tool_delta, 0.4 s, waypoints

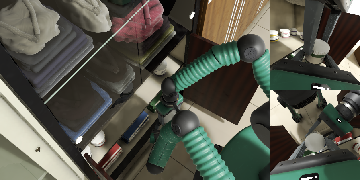R 55 1288 582, 0 100 0, -79 0 -62, 77. L 57 1335 589, 27 31 91, 96 -1 -28, 69. Base. Camera 1858, -7 87 49, 100 8 0

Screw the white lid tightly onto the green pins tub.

R499500498500500500490 L501500500500500500490 B500500500
